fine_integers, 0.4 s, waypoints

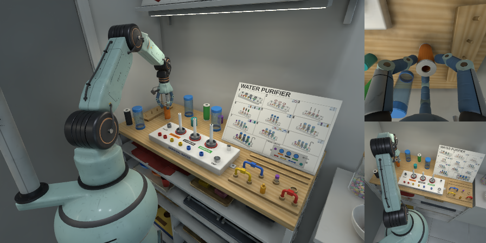R 532 -249 92, 1 -1 -100, 98 19 0, 38, tips 0 -26 146, 25 15 146, -23 14 147. Base. Camera -599 -226 591, 87 -9 -48, -13 -99 -5
53188,-24888,9226,19933,24179,-25,3836,0,-2566,14650,2508,1463,14641,-2302,1381,14673,0,0,0

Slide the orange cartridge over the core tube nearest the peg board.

53184,-24892,9550,19828,24230,-43,2111,0,-1900,14493,1703,970,14426,-1441,823,14367,-19,-8,-2
